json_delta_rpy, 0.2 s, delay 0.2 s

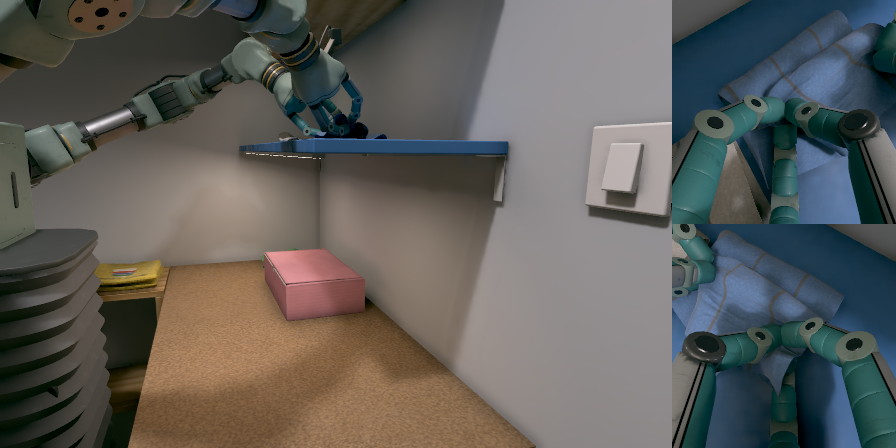R 671 -67 436, 63 48 -61, 27 -88 -40, 0, tips 0 -8 144, 7 1 144, -8 5 145. L 680 34 433, 63 -48 -62, -28 -88 39, 2, tips 0 8 146, 7 -3 146, -10 -5 148. Base. Camera 412 -808 385, 30 94 -17, 95 -31 1

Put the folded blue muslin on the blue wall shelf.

{"right": {"position": {"x": 0.4, "y": -0.7, "z": 1.3}, "grip": 0.15, "thumb": {"thumb_x": 0.0, "thumb_y": -3.7, "thumb_z": -0.7}, "index": {"index_x": 3.4, "index_y": 2.5, "index_z": 0.3}, "middle": {"middle_x": -3.1, "middle_y": 2.1, "middle_z": 0.4}}, "left": {"position": {"x": 0.7, "y": 0.1, "z": 1.6}, "grip": 0.11, "thumb": {"thumb_x": 0.0, "thumb_y": 1.0, "thumb_z": 0.0}, "index": {"index_x": 1.4, "index_y": -0.5, "index_z": 0.0}, "middle": {"middle_x": -2.0, "middle_y": -0.4, "middle_z": 0.2}}}
